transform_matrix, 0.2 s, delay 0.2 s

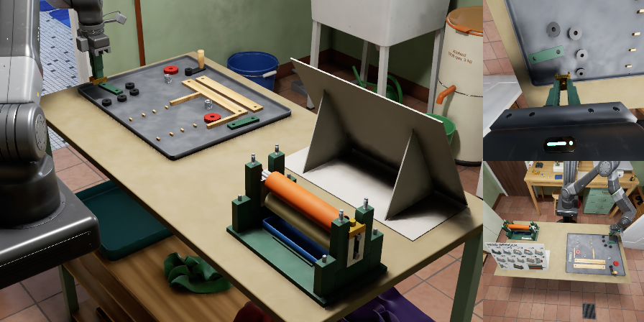R 454 449 88, 0 0 -100, 0 -100 0, 13. Base. Camera -287 -1275 890, 50 70 -51, 81 -59 -1
matrix: 1.000 0.003 0.000 0.454 0.003 -1.000 0.003 0.449 0.000 -0.003 -1.000 0.088; gripper: 0.013
base: 0.000 0.000 0.000

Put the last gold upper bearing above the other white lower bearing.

matrix: 1.000 0.003 -0.001 0.455 0.003 -1.000 -0.002 0.349 -0.001 0.002 -1.000 0.114; gripper: 0.000
